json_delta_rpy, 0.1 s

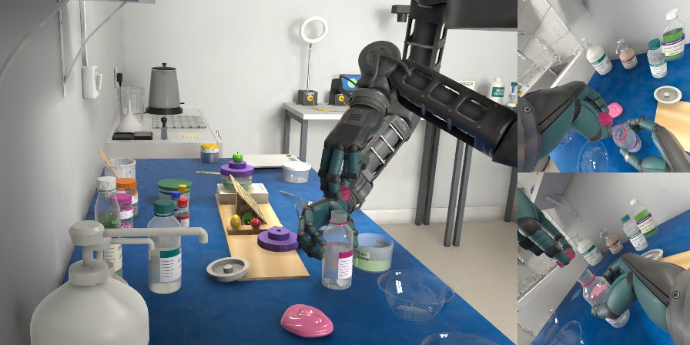R 314 52 86, -10 94 -32, 99 11 3, 44, tips 16 16 124, 22 75 126, 4 74 125, -12 71 122. L 319 66 187, 0 0 -100, -67 -75 0, 25, tips 15 -30 124, 24 -68 125, 6 -71 125, -10 -43 56. Base. Camera 584 889 433, -15 -96 -25, -99 14 3

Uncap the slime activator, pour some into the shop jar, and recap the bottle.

{"right": {"position": {"x": 0.1, "y": 0.3, "z": -1.9}, "rotation": {"roll": -0.8, "pitch": -0.6, "yaw": 0.0}, "grip": 0.30}, "left": {"position": {"x": 0.0, "y": 0.0, "z": -2.6}, "grip": 0.10}}
